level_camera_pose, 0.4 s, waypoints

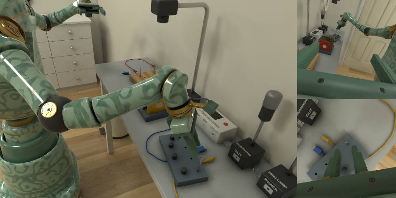R 151 435 416, 42 90 -14, -30 -1 -95, 24. L -284 229 1144, 44 7 -90, -89 -7 -44, 110. Base. Camera 558, 2 55 83, 100 -4 0
R538609354542590486470499405024 L429557536544507410411493456110 B500500500

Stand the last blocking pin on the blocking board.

R545624352
